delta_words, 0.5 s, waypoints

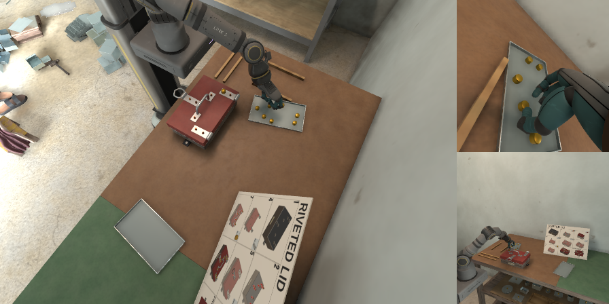R 149 684 444, 1 100 -1, 69 -1 -72, 13, tips 15 22 91, 14 57 91, 6 37 62. Base. Camera 702, -1 94 35, 100 1 0

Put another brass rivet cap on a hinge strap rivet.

R down 15 tipaway 0 close 1t500501500i500499500m500500500
